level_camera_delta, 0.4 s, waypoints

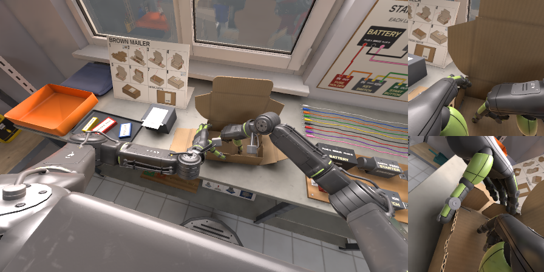R 102 580 360, -1 100 1, -91 -1 41, 66, tips 16 -10 122, 15 98 126, 6 44 74, -10 40 66, -21 39 59. L 54 530 355, 64 70 32, 35 10 -93, 96, tips 15 29 113, 21 -120 115, 7 -123 114, -13 -125 110, -28 -113 96. Base. Head 16 54. Camera 595, 0 81 58, 100 0 0

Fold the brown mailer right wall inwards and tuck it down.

R501500496498500498496t502501500i501495501m500500500r500500500l500500500 L499502500499500500500i500500500m498500500r500502501l500500500 B500500500
